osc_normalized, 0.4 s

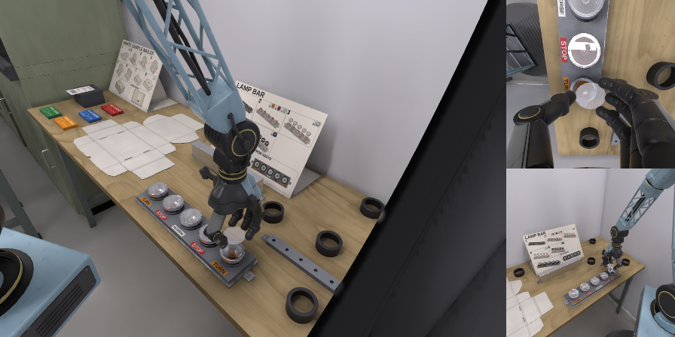R 402 -302 949, 3 -1 -100, 90 -43 3, 52, tips 0 -38 175, 30 21 178, 0 37 178, -30 21 178. Camera -55 -470 1487, 79 22 -58, 30 -95 4

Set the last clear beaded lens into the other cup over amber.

[-0.062, -0.006, -0.112, 0.003, -0.008, 0.014, 0.51, 0.000, 0.000, 0.000, 0.000, 0.000, 0.000, 0.000, 0.000, 0.000, 0.000, 0.000, 0.000]
